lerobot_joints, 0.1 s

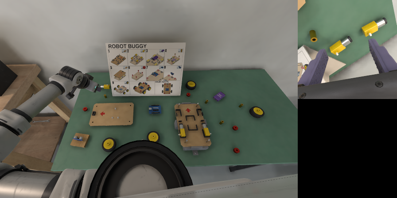R joints -86 92 99 110 106 53 1, 753 243 90, 51 -1 -86, 44 86 25, 69. Torso joints 653. Base. Head -7 54. Camera 242 -9 634, 58 -7 -81, -13 -99 0
{"j1.pos": -86.0, "j2.pos": 92.0, "j3.pos": 99.0, "j4.pos": 109.9, "j5.pos": 105.5, "j6.pos": 53.1, "j7.pos": 0.9, "grip.pos": 63, "t1.pos": 652.7, "forward.pos": 0.0, "left.pos": 0.0, "turn_left.pos": 0.0, "pan.pos": -7.4, "tilt.pos": 54.3}

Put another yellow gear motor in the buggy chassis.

{"j1.pos": -84.3, "j2.pos": 86.1, "j3.pos": 96.8, "j4.pos": 95.5, "j5.pos": 93.8, "j6.pos": 50.5, "j7.pos": 11.9, "grip.pos": 63, "t1.pos": 652.6, "forward.pos": 0.0, "left.pos": 0.0, "turn_left.pos": 0.0, "pan.pos": -7.3, "tilt.pos": 54.3}
